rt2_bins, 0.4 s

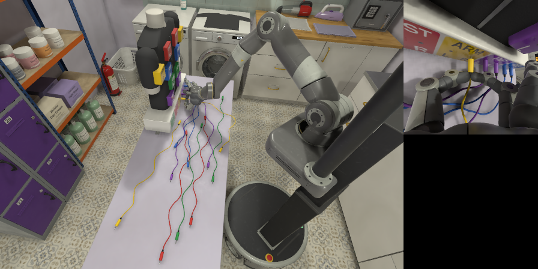R 761 165 39, 74 15 -66, 60 -58 55, 0, tips 0 -13 157, 30 118 163, 0 9 159, -30 117 163. Base. Camera -99 689 887, 51 -39 -76, -58 -82 3

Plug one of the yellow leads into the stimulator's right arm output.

0 131 133 129 128 128 128 255 128 124 132 128 120 133 128 135 135 128 121 133 128 128 128
